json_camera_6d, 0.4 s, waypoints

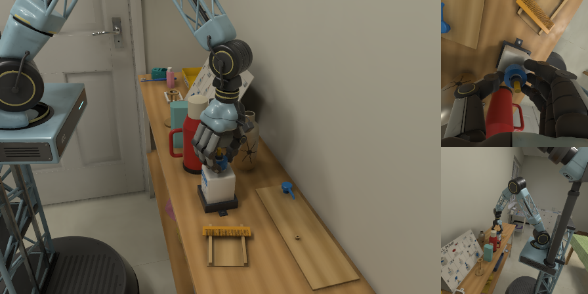R -2 30 1009, -10 86 50, -81 22 -54, 42, tips 0 -32 176, 30 26 177, 0 33 179, -30 26 177. Base. Camera 714, 4 -84 -53
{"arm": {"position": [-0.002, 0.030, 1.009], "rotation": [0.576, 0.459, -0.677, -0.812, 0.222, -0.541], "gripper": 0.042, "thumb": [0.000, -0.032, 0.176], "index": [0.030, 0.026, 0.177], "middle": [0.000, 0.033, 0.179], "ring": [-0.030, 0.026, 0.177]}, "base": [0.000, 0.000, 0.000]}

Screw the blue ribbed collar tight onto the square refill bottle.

{"arm": {"position": [-0.002, 0.031, 1.010], "rotation": [0.591, 0.453, -0.667, -0.801, 0.230, -0.553], "gripper": 0.043, "thumb": [0.000, -0.033, 0.176], "index": [0.030, 0.027, 0.177], "middle": [0.000, 0.034, 0.179], "ring": [-0.030, 0.026, 0.177]}, "base": [0.000, 0.000, 0.000]}
